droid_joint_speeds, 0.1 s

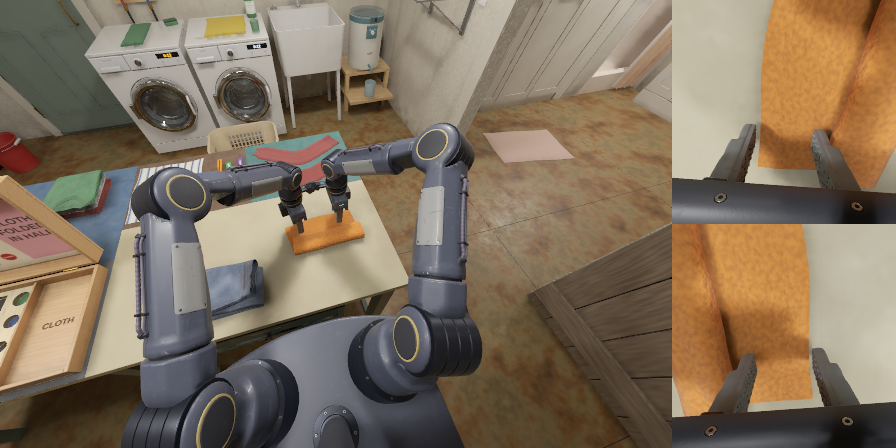R joints 13 59 25 80 -50 59 -55, 547 -170 852, -5 0 -100, 100 0 -5, 50. L joints -14 70 16 68 -38 60 -35, 540 -25 853, -5 0 -100, -99 -15 5, 50. Torso joints 554. Base. Head -16 56. Camera 43 -21 1556, 54 -16 -83, -28 -96 0

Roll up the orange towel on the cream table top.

[0.00, 0.07, -0.04, -0.01, -0.03, -0.06, 0.01, 0.55, 0.01, 0.07, -0.03, -0.01, -0.02, -0.06, 0.01, 0.55, 0.001, 0.000, 0.000, 0.00, 0.00, 0.00]
